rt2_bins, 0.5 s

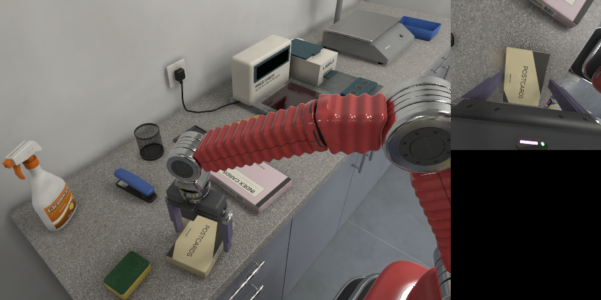R 537 247 949, 0 0 -100, -96 -29 0, 128. Camera 128 548 1677, 53 -53 -66, -73 -68 -5

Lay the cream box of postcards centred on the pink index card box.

0 128 128 121 128 128 128 0
